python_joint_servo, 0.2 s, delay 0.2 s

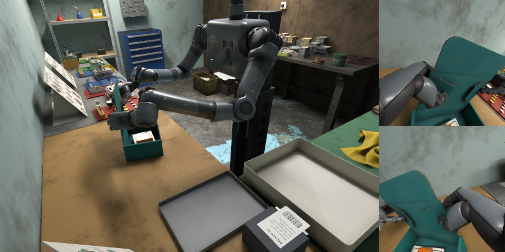R joints 8 37 -20 115 35 -39 72, 613 -132 185, 26 81 -53, 96 -29 3, 0, tips 17 42 121, 25 58 124, 6 59 123, -14 59 121. L joints 34 22 -18 83 77 -57 21, 659 19 182, -23 -82 -53, -96 29 -3, 7, tips 17 -37 121, 25 -59 123, 6 -61 123, -14 -60 121. Torso joints 691. Base. Camera 797 857 597, -42 -76 -50, -86 50 -5
right.servo_j([0.137, 0.638, -0.353, 2.002, 0.604, -0.679, 1.255])
right.gripper.move(0.000)
right.move_thumb(0.017, 0.042, 0.121)
right.move_index(0.025, 0.058, 0.124)
right.move_middle(0.006, 0.059, 0.123)
right.move_ring(-0.014, 0.059, 0.121)
left.servo_j([0.598, 0.391, -0.309, 1.445, 1.340, -0.996, 0.371])
left.gripper.move(0.007)
left.move_thumb(0.017, -0.037, 0.121)
left.move_index(0.025, -0.059, 0.123)
left.move_middle(0.006, -0.061, 0.123)
left.move_ring(-0.014, -0.060, 0.121)
torso.move(0.691)
base.move(0.000, 0.000, 0.000)

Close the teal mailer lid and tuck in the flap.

right.servo_j([0.158, 0.662, -0.372, 1.992, 0.666, -0.672, 1.224])
right.move_thumb(0.018, 0.059, 0.114)
right.move_index(0.024, 0.043, 0.118)
right.move_middle(0.006, 0.050, 0.118)
right.move_ring(-0.014, 0.055, 0.120)
left.servo_j([0.544, 0.412, -0.301, 1.519, 1.301, -0.976, 0.425])
left.gripper.move(0.010)
left.move_thumb(0.017, -0.035, 0.121)
left.move_index(0.025, -0.062, 0.123)
left.move_middle(0.006, -0.064, 0.124)
left.move_ring(-0.014, -0.063, 0.121)
base.move(0.000, 0.000, -0.001)
